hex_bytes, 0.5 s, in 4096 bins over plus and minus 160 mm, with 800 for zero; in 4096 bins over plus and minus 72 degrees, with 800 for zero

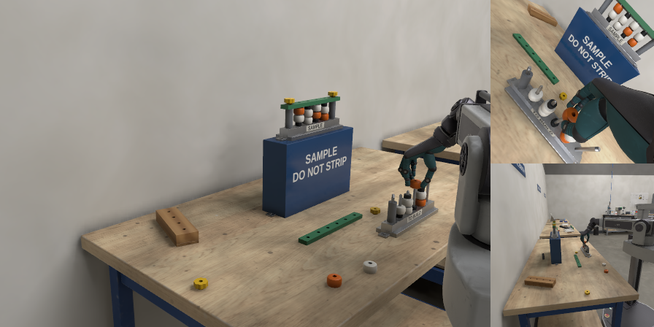R 478 413 1276, 0 100 0, -87 0 49, 25, tips 15 27 122, 21 67 123, 3 67 123, -12 61 120, -28 63 108. Base. Camera 526, 0 27 96, 100 0 0

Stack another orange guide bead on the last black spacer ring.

80C7F7825800800800E257FD7CD8127F781C80D80B815810800800800800800800800800800
